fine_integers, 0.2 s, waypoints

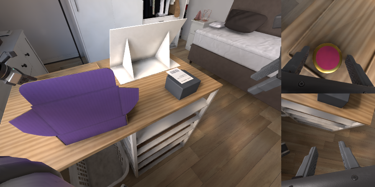R 473 -168 1030, 29 24 -93, 95 -19 25, 44. L 369 716 845, 57 -13 -81, -22 -98 0, 76. Base. Head 22 44. Camera 116 31 1237, 67 27 -70, 38 -93 0
47297,-16794,103043,23465,19911,5950,4442,36919,71636,84480,29064,-3162,9459,7577,0,0,0,3849,7686

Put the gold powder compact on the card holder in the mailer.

47298,-16806,103040,23470,19910,5951,4442,36932,71614,84445,29068,-3141,9460,7517,0,0,-2,3846,7686
